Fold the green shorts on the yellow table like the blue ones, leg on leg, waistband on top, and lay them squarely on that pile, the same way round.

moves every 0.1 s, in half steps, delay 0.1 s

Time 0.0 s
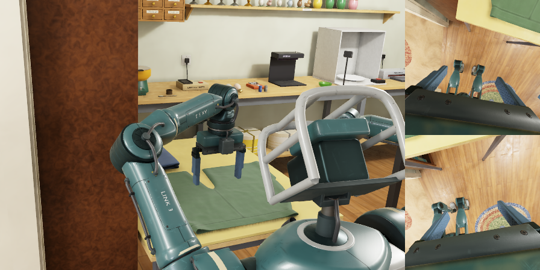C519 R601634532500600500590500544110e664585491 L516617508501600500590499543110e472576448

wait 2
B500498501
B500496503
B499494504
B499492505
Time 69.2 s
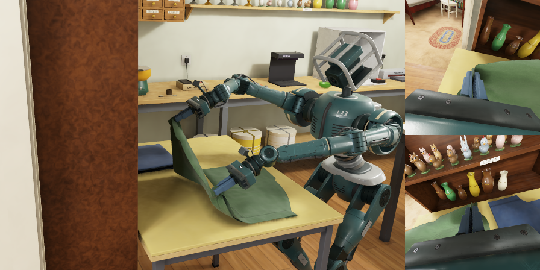C519 R478624662418544463459500591004e546605754 L517657575419547465460500592005e635619606

B496501500
B485503500
R501496502 B468507500
B455510500
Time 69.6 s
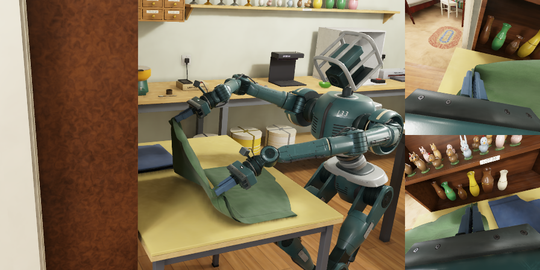C519 R480624662418544464459500591004e548605755 L518657576419547465460500592005e637619607

B449511500
B452510500
B462508500
B479505500
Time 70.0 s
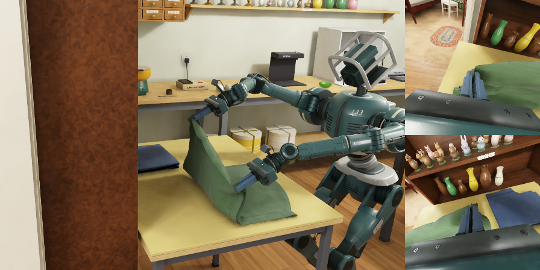C519 R499623671418544463459500591004e567605763 L537657584419547465460500592005e655619615

hold
hold
hold
hold
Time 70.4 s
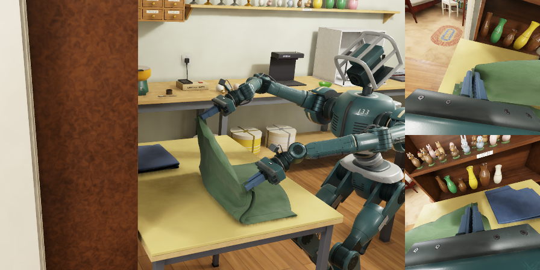C519 R504624673418544464459500591004e572604765 L542657586419547465460500592005e661619617

hold
hold
R500500500 L500500500
hold
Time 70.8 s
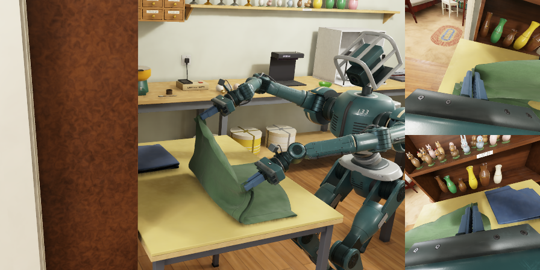C519 R503624673418544464459500591004e572605765 L542657586419547465460500592005e660619617

hold
hold
hold
hold
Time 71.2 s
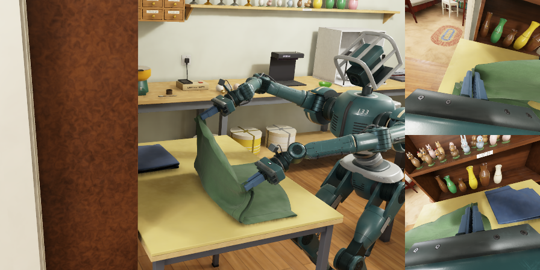C519 R504624673418544464459500591004e572605765 L542657587419547465460500592005e660619617

hold
hold
hold
hold
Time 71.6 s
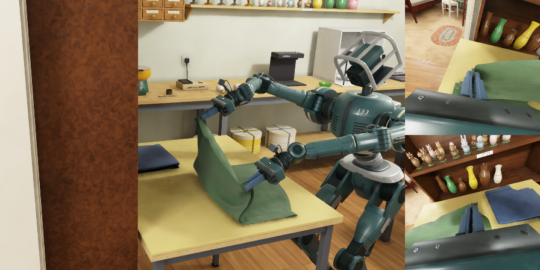C519 R504624673418544464459500591004e572605765 L542657587419547465460500592005e660619617

hold
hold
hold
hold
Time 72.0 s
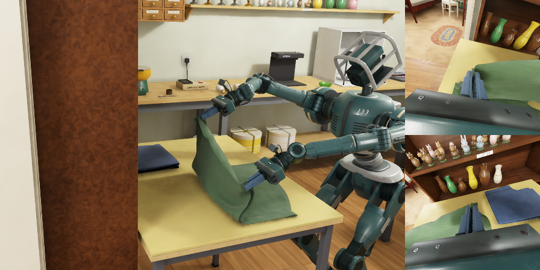C519 R504624673418544464459500591004e572605765 L542657587419547465460500592005e660619617

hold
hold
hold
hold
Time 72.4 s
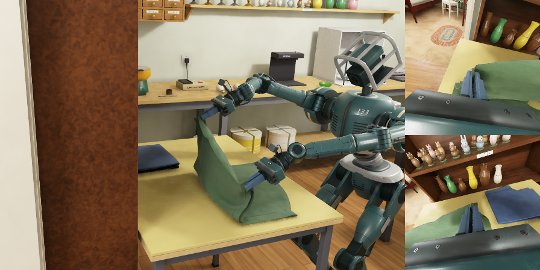C519 R504624673418544464459500591004e572605765 L542657587419547465460500592005e660619617

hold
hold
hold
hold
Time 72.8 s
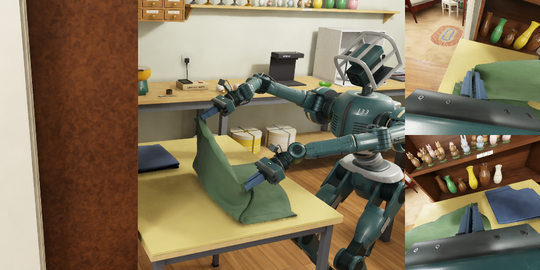C519 R504624673418544464459500591004e572605765 L542657587419547465460500592005e660619617

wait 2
R501500502 L502500499
R503502503 L504500500
R506504504 L505502502
R509506505 L508502503
R514508507 L510504502
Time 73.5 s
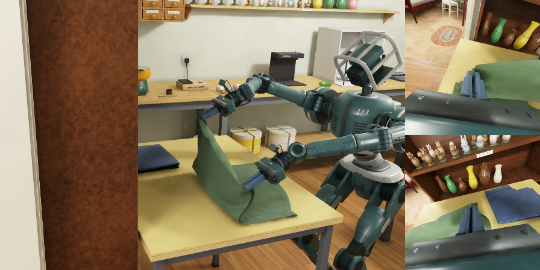C519 R504624673418544464459500591004e572605765 L543657587419547465460500592005e661619616

R517510508 L512504503
R519512509 L515504504
R522516510 L516504506500498500500
R525522513 L518508505
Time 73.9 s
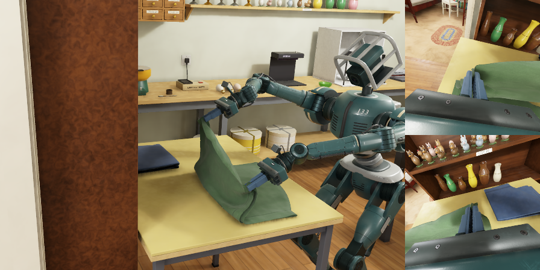C519 R508626675418544464459500591004e571605768 L545658588419547465460500592005e663618614

R528526514 L518510507
R531530515 L518510507
R532530514 L518510507
R532534514 L518512507
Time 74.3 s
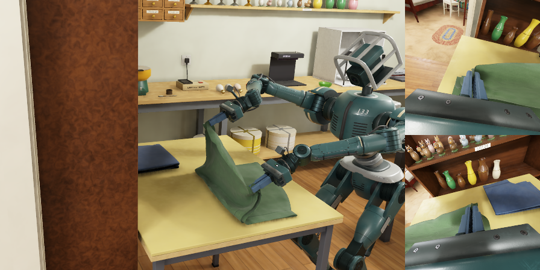C519 R514632677418544463459500591004e571607772 L549660589419547464460500591005e667618612

R532536514 L518514507
R532538514 L517514508
R533538516 L517514508
R535540515 L515514509
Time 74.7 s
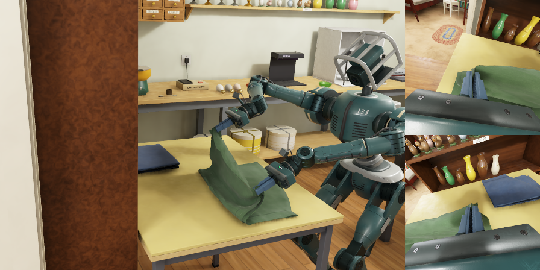C519 R520639680418544463459500591004e571610776 L553662591419547464459500591005e671619609

R535540515 L517514508
R535540515 L517514508
R533538516 L516514506
R533538516502502499500 L516512506
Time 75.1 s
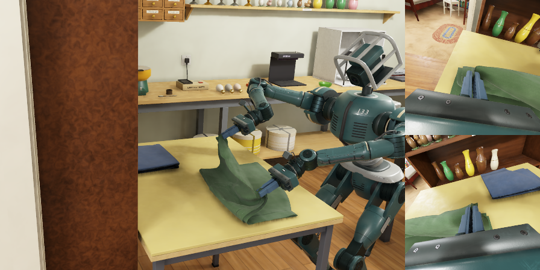C519 R528647684418544463459500591004e571613779 L556665593419547464460500591005e673621607

R534538513 L514512507
R534536513 L514514507
R532536514 L514514507
R532534514501500497500 L516514506
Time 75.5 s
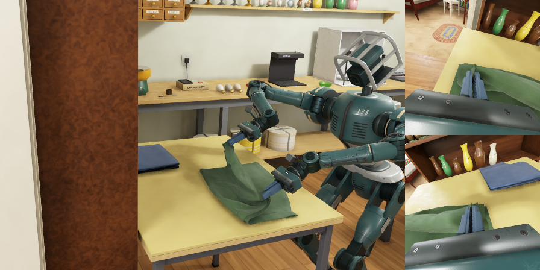C519 R535655687418544464460500592004e570616780 L559668594419547464460500591005e676622605

R532534514e499508507 L516512506
R531532515e500506500 L513512505
R528530514 L511512506
R524526511 L511512504
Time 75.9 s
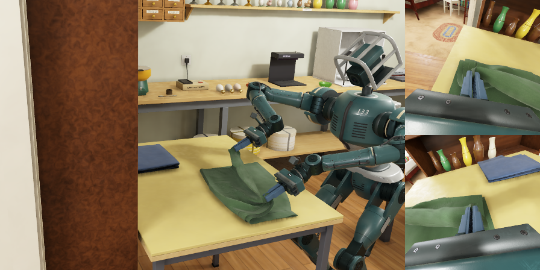C519 R542662690418545464460500592004e570618781 L562671595419547464460500591005e678624604

R522524510 L511510504
R517518508 L507506501
R514514507 L505504502
R509510505 L505504502
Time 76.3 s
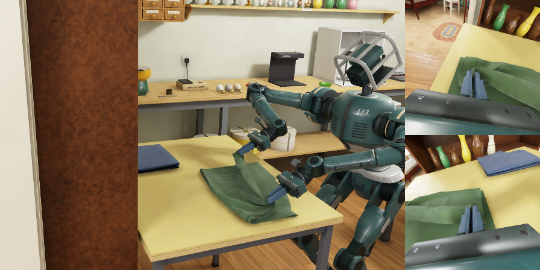C519 R547667692418545464460500592004e570621781 L564673596419547464460500591005e680625603

R508508503
hold
hold
hold
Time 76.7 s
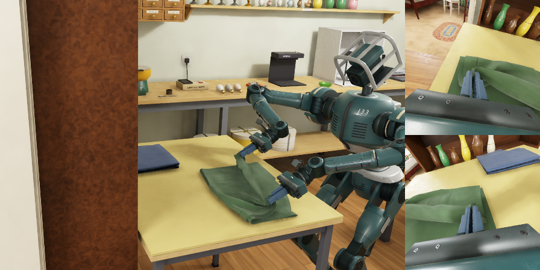C519 R548669692418545464460500592004e570622780 L565673596419547464460500591005e680626603

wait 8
R503502503 L503502501
R507504506502500499500 L507502501
R512508508501500497500 L512504502
R515512509 L516504502
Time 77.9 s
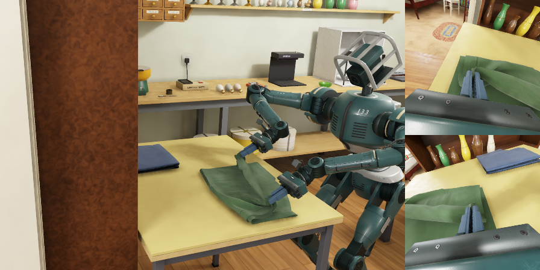C519 R549669693418545464460500592004e570622781 L566674597419547464460500591005e681626603

R518514512501500497500 L519506503
R521514513 L519508503
R521516513501500497500 L519508503
R521516513503502497500 L520508500502498499500
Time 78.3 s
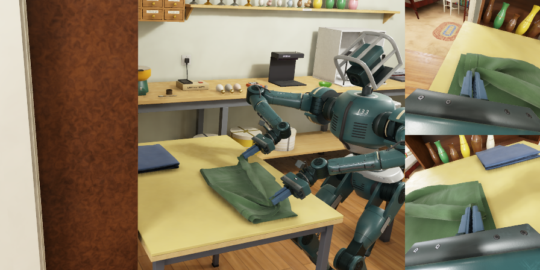C519 R553672695419547464460500591004e570623781 L569675598419547465460500592005e684627602

R521514513 L520506500
R523514512 L520506500
R521516513501500497500 L520506500499498498500
R516514513 L519506498
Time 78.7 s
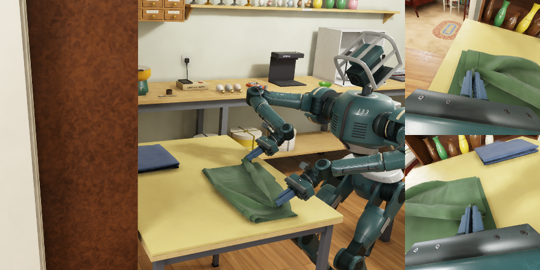C519 R557675697420548465460500592004e570625781 L573677599419548465460499592005e687628600

R514510511 L514504496
R508508509 L509504496
hold
R502502504504502498500
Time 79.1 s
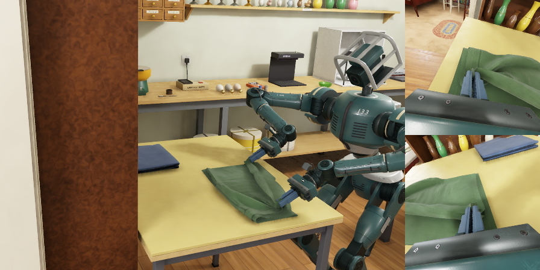C519 R560677699421549464459501591004e570626781 L576678600420548465460500592005e689628600

hold
hold
hold
R499502503 L500500496
R500504500 L499500498
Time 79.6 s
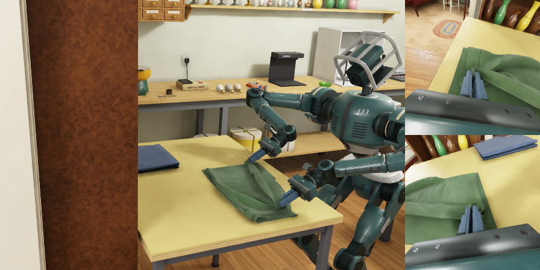C519 R560677699421550465460501592004e570626781 L576678600420548465460500592005e689628600

R500506500e499494492 L498502501e494492501
R500506500501500502516e499494492 L498502501500498500515e494492501
Re499494494 Le496498502
hold
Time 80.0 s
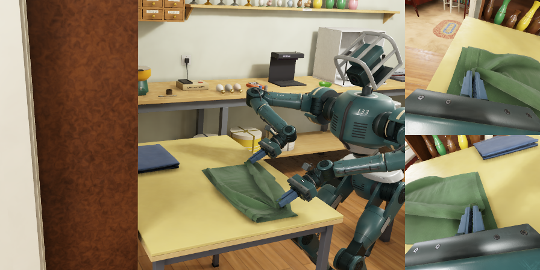C519 R560678699421550465460500592010e569625780 L575678600420548465460500592007e688627600

hold
R502500499500500500515 L500500500500500500515
hold
hold
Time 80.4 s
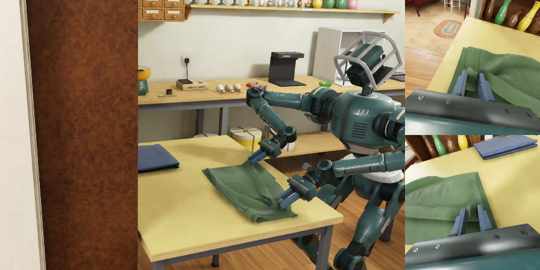C519 R561678699420549465460500592029e569625779 L575678600420548465459500591028e688627600

hold
R499500498500500500515 L500500500500500500515
hold
hold
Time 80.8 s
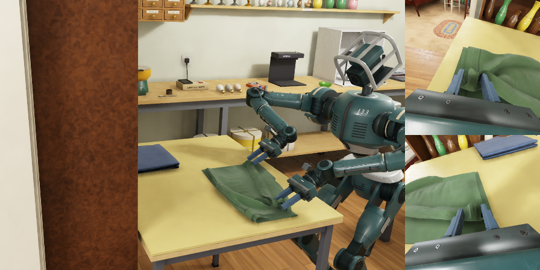C519 R561679699420549465460500592044e569625779 L576678600420548465459500591043e688627600

hold
R500500500500500500510 L500500500500500500510
hold
hold
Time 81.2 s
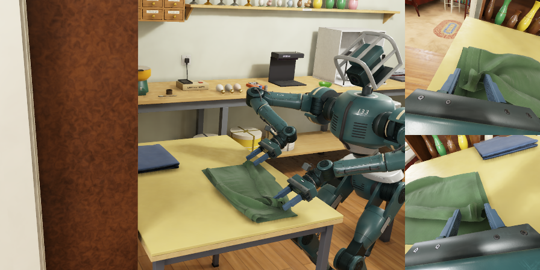C519 R561679698420549465460500592059e569625779 L576678600420548465459500591058e688627600

hold
L501500502
R503498503501500497500 L503498503501500497500
R506494504502500495500 L506496504502500495500
R511490506504500489500 L511492504503500492500
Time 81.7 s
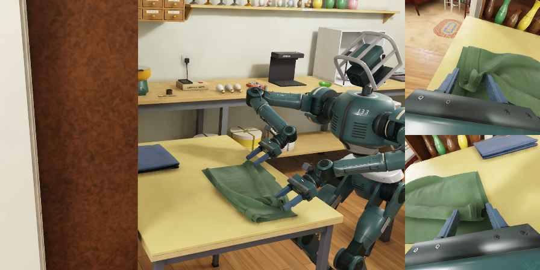C519 R561678699421551466460500592060e569625779 L576678600421549465459500591060e688627600

R514490507505500487500 L513490505504500489500
R514486507506500484500 L513486505507500486500
R513482505508500483500 L514484507508500483500
R511480504509500481500 L511482506507500482500
